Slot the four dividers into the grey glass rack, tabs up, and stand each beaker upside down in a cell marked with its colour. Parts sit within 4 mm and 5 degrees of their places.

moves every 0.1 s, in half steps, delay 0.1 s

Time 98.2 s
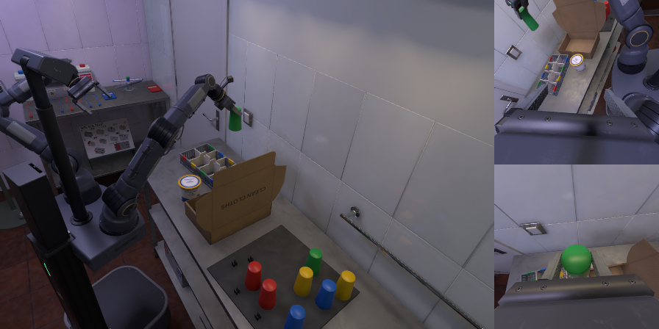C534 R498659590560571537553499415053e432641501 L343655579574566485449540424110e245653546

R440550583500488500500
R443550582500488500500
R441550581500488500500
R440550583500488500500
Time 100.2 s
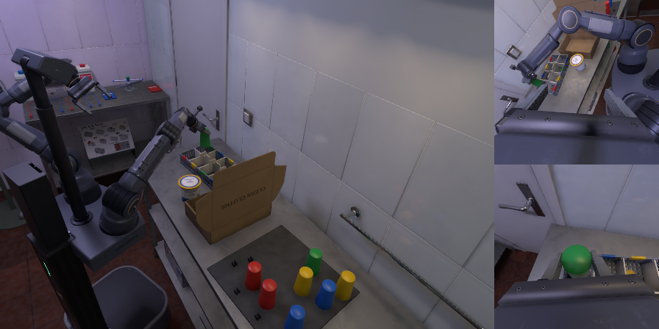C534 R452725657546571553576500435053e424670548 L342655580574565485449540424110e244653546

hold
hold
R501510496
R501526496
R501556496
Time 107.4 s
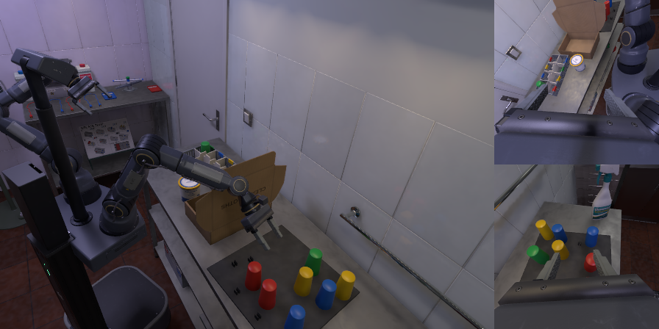C534 R536706431558566452436500423064e430641465 L343655579574566485449540424110e245653546

R490598444502500501500
R491590458
R491578471
R495554486
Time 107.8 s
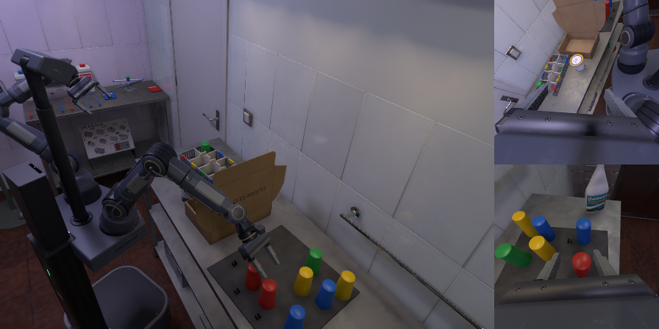C534 R534729417557567453436501423064e437647463 L343655579574566485449540424110e245653546

R499528498
R498510499
hold
hold
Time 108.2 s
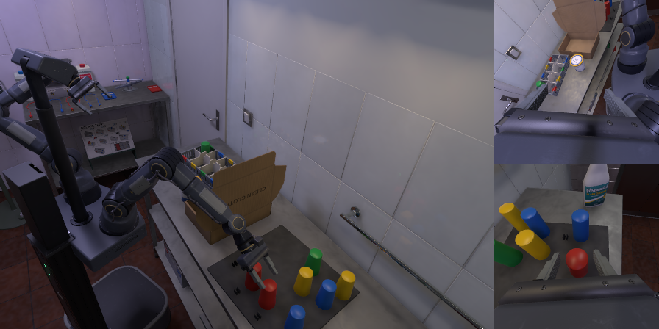C534 R534737415557567453436500423064e441650464 L343655579574566485449540424110e245653546

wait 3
R498498501
hold
hold
R499498502
hold
hold
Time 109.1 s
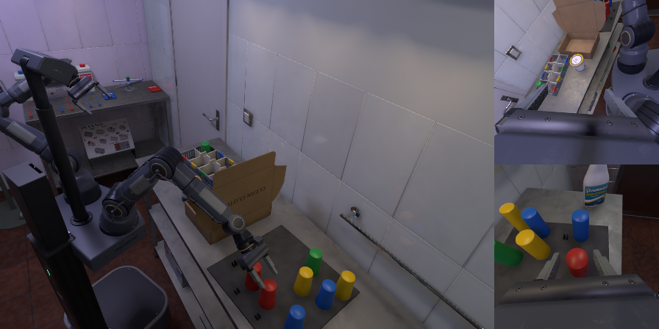C534 R534737416557567453436500423064e441650464 L343655579574566485449540424110e245653546

R501508498
R505520497499500502500
R510538494
R511548491
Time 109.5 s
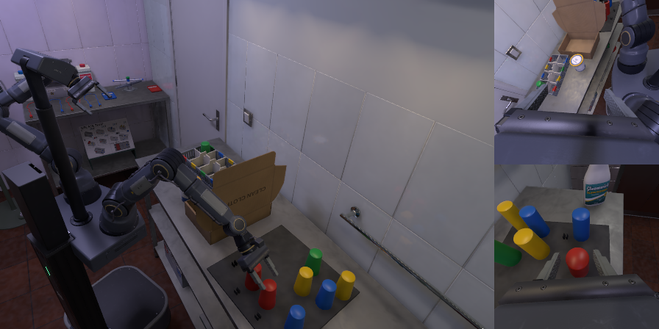C534 R535740415557567452436500423064e443651464 L343655579574566485449540424110e245653546

R509542490
R506526493
R501512496
hold
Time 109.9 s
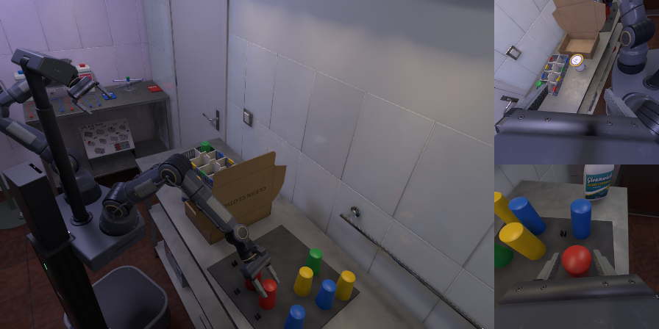C534 R537748414557567452436500423064e448657464 L343655579574566485449540424110e245653546

hold
hold
R500498500500500500497
hold
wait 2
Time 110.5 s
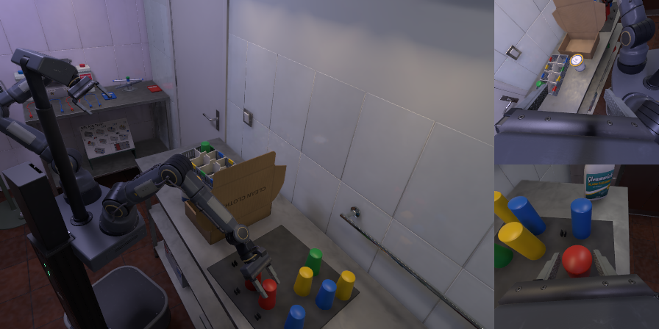C534 R537748414557567452436500423064e449657464 L343655579574566485449540424110e245653546

R498498501500500500497
hold
R498498499501500498497
hold
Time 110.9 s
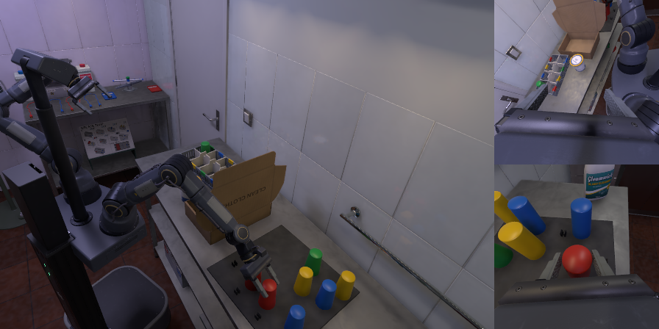C534 R537748414557567452436500423058e449657464 L343655579574566485449540424110e245653546

R498498499500500500497
hold
hold
R498498501500500500497
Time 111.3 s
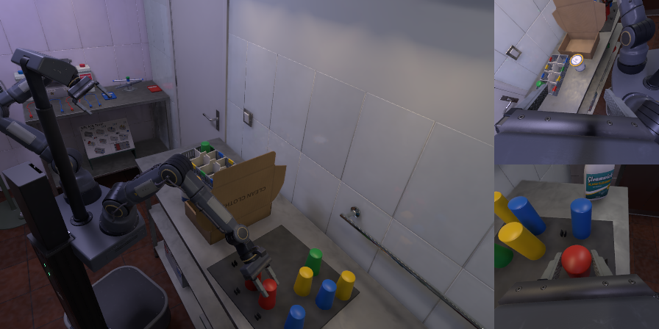C534 R537748414557567452436500423054e449657465 L343655579574566485449540424110e245653546

R498490501
R498478499
R498456501
R497430505
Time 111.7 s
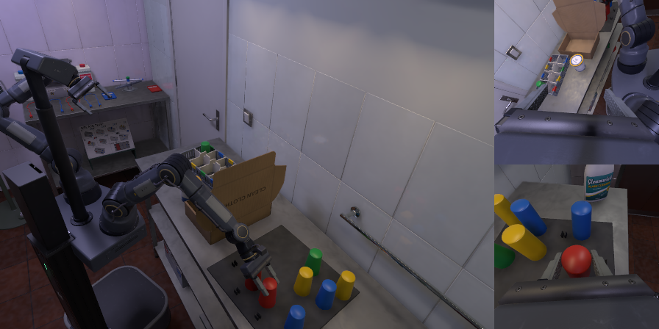C534 R537745414557567452436500423054e448656464 L343655579574566485449540424110e245653546

R492406514
R487396525
R482394537
R482392543
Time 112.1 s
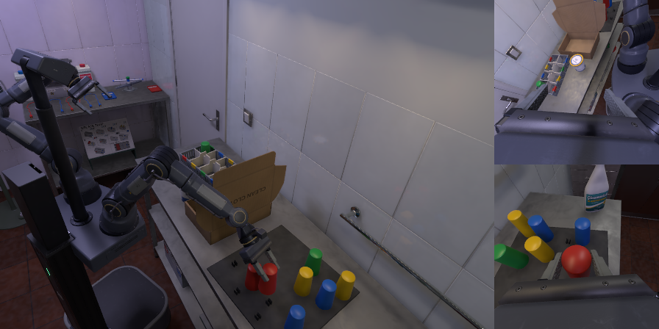C534 R535726417557567452436500423054e438648462 L343655579574566485449540424110e245653546

R481394547
R481398547
R478396550
R478398552
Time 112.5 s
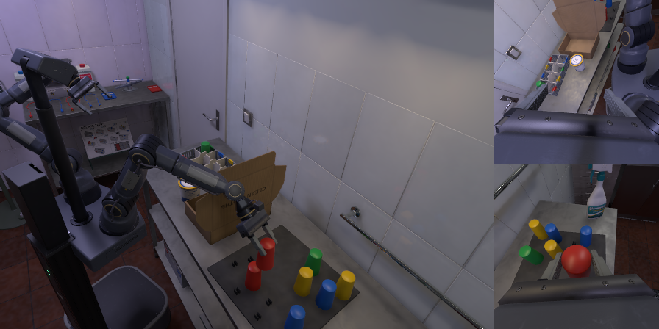C534 R531705427557567453436500423054e427639464 L343655579574566485449540424110e245653546

R477400554
R476402558
R476406560500498500500
R476408564500490500500
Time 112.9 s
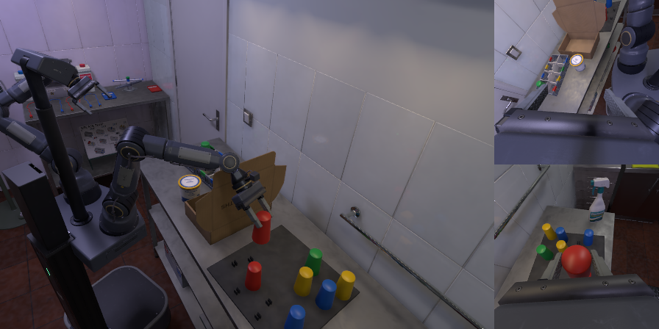C534 R527687437557567453436500423054e417634466 L343655579574566485449540424110e245653546

R475412570500484500500
R472416573500480500500
R471418577500478500500
R470420581500476500500
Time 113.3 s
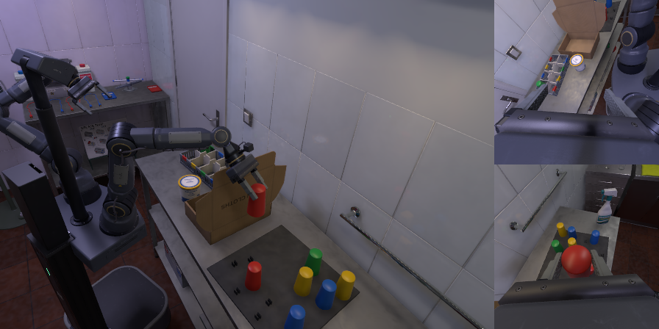C534 R521666453562567460446500416054e408631467 L343655579574566485449540424110e245653546

R469430585500474500500
R467436591500472500500
R464442594500472500500
R463450598500472500500
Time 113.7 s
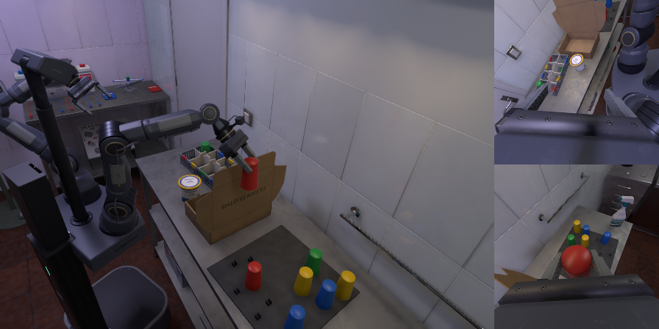C534 R514652471568567472462500407054e402630466 L343655579574566485449540424110e245653546

R460458603500470500500
R459466605500470500500
R456474608501468498500
R456482610502468499500
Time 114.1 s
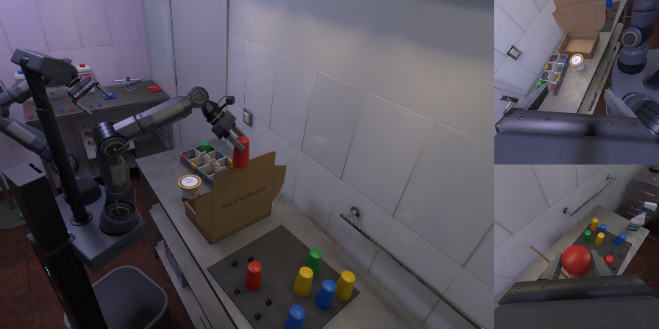C534 R506644493573567487483499401054e399630464 L343655579574566485449540424110e245653546

R454492610502468501500
R453500612499466502500
R454508610500466500500
R454512608500466500500e505500503
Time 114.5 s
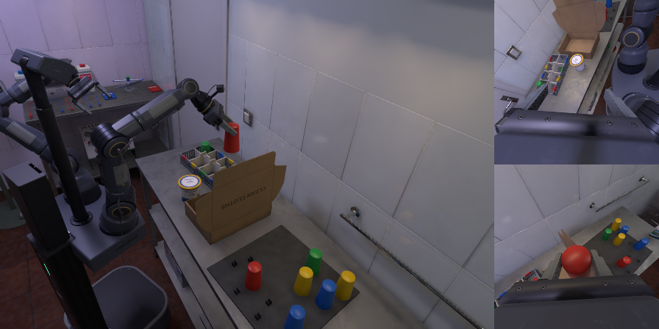C534 R497642513574567502503500400054e399630463 L343655579574566485449540424110e245653546

R452518609502466501500
R452526607502466501500
R453530605500466500500
R454534601500466500500
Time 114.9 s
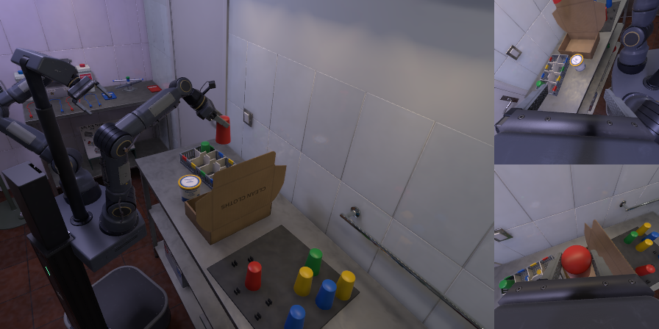C534 R486647539571567522530500405054e402630464 L343655579574566485449540424110e245653546

R451538603500466500500
R450540600502468501500
R450544600502468501500
R451546599500468500500
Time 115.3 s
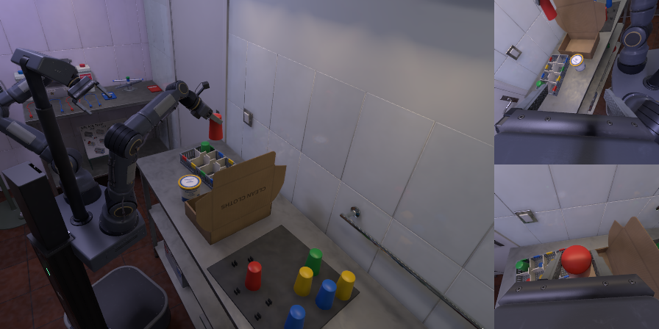C534 R476655560564567538552500414054e408631466 L343655579574566485449540424110e245653546

R454548595500470500500
R452552595500472500500
R453554591502472501500
R451556590502472501500
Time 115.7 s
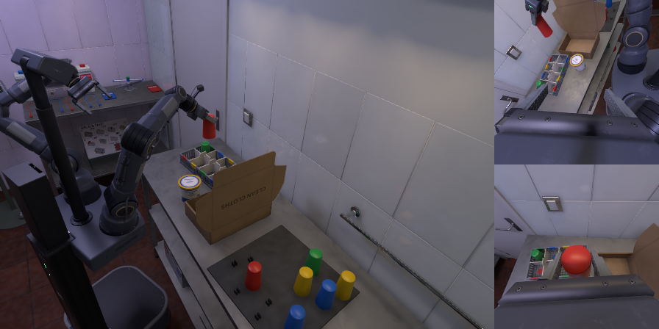C534 R466666580555567550568500427054e418633473 L343655579574566485449540424110e245653546

R453558589500474500500
R454558587500476500500
R454562587500478500500
R455562583502480501500
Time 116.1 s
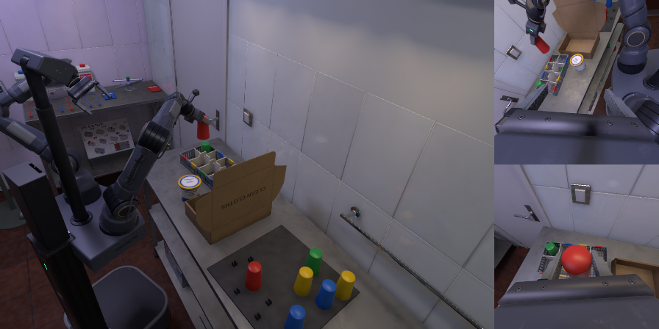C534 R457678599544567560580500441054e428637484 L343655579574566485449540424110e245653546

R453564583502486501500
R456562579e527532584
R456566579500498500500
R461566576
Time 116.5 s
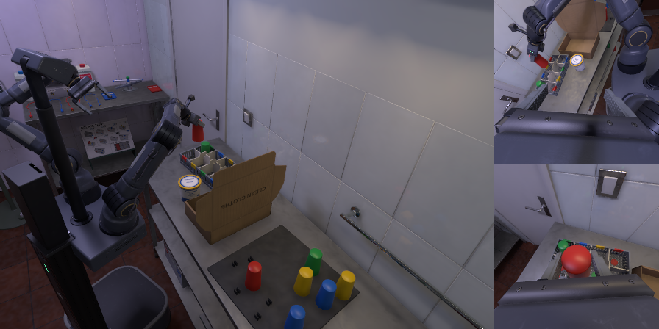C534 R447692617539567563585500447054e435643500 L343655579574566485449540424110e245653546

R459570574
R459574576
R463570569
R465568561
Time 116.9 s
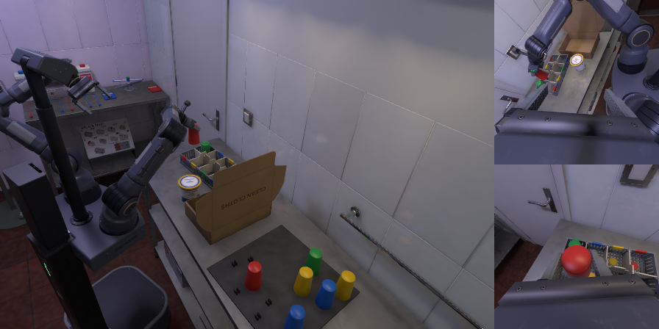C534 R439707633539567563585500447054e435651519 L343655580574566485449540424110e245653546

R473558545
R485542525
R494524509
hold
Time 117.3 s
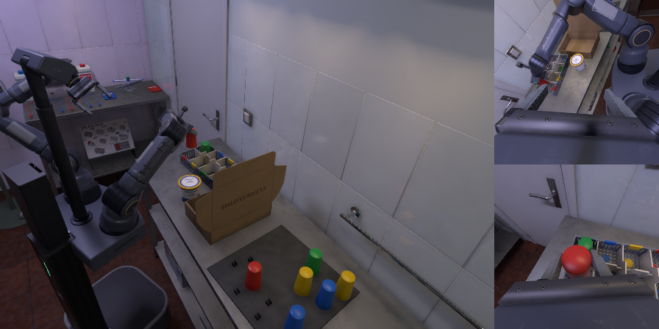C534 R434718641539567563585500447054e433658532 L342655580574566485449540424110e244653546

hold
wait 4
R502498494
hold
hold
